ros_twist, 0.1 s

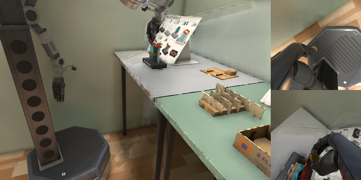R 549 -132 942, -1 -1 -100, 25 97 -1, 17, tips 15 32 123, 24 63 125, 5 66 125, -9 40 63, -21 39 57. L 42 153 564, -16 -71 -69, 2 -70 72, 96, tips 15 12 123, 21 -106 124, 4 -106 125, -13 -107 122, -28 -104 102. Base. Camera -106 -953 1109, 50 75 -43, 84 -55 1

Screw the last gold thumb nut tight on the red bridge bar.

right_twist: {linear: {x: -0.006, y: -0.003, z: -0.002}, angular: {x: 0.02, y: 0.01, z: -1.80}}
right_gripper: {position: 0.003}
right_thumb: {thumb_x: 0.001, thumb_y: -0.017, thumb_z: 0.010}
right_index: {index_x: -0.002, index_y: 0.016, index_z: -0.002}
right_middle: {middle_x: 0.003, middle_y: 0.018, middle_z: -0.001}
right_ring: {ring_x: 0.000, ring_y: 0.000, ring_z: 0.000}
right_little: {little_x: 0.000, little_y: 0.000, little_z: 0.000}
left_twist: {linear: {x: 0.000, y: 0.000, z: 0.000}, angular: {x: 0.00, y: 0.00, z: 0.00}}
left_gripper: {position: 0.096}
left_thumb: {thumb_x: 0.000, thumb_y: 0.000, thumb_z: 0.000}
left_index: {index_x: 0.000, index_y: 0.000, index_z: 0.000}
left_middle: {middle_x: 0.000, middle_y: 0.000, middle_z: 0.000}
left_ring: {ring_x: 0.000, ring_y: 0.000, ring_z: 0.000}
left_little: {little_x: 0.000, little_y: 0.000, little_z: 0.000}
cmd_vel: {linear: {x: 0.000, y: 0.000}, angular: {z: 0.00}}
